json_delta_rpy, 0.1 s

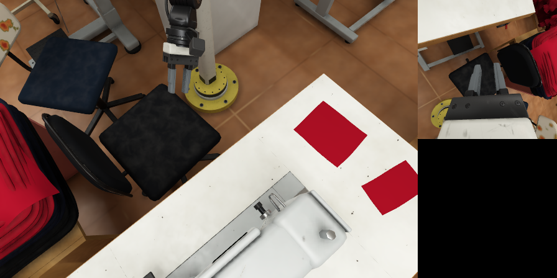R 447 -373 275, 46 -59 -67, -31 -81 50, 23. Camera 750 -478 751, -31 16 -94, 62 78 -8

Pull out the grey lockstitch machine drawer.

{"arm": {"position": {"x": 6.6, "y": 17.7, "z": -18.8}, "rotation": {"roll": -3.8, "pitch": 3.9, "yaw": 7.3}}}
